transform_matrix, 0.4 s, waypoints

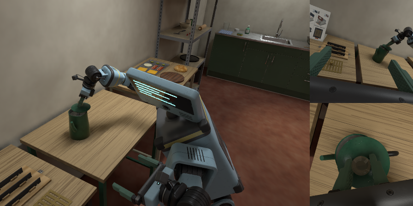R 670 -206 1020, 40 4 -92, 10 -99 0, 31. L 304 424 1185, 84 -53 -12, -51 -84 16, 110. Base. Camera 265 888 1699, -2 -87 -50, -100 -3 9
right matrix: 0.912 0.104 0.398 0.670 0.095 -0.995 0.042 -0.206 0.400 -0.001 -0.917 1.020; gripper: 0.031
left matrix: 0.183 -0.511 0.840 0.304 0.075 -0.844 -0.530 0.424 0.980 0.160 -0.116 1.185; gripper: 0.110
base: 0.000 0.000 0.000

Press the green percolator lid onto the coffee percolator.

right matrix: 0.912 0.103 0.398 0.678 0.094 -0.995 0.042 -0.198 0.400 -0.001 -0.917 1.017; gripper: 0.000
left matrix: 0.182 -0.511 0.840 0.304 0.075 -0.844 -0.530 0.424 0.980 0.160 -0.116 1.185
